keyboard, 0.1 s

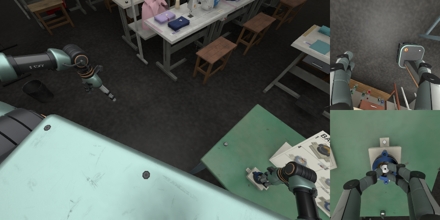R 528 825 55, 1 100 0, -77 1 -64, 8, tips 0 -14 145, 12 12 146, -12 11 146. L -328 579 424, 0 100 0, 92 0 -39, 126, tips 0 75 145, 12 -74 147, -12 -74 147. Base. Camera 1689, 0 87 50, 100 0 0

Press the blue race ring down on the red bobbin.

R> z6
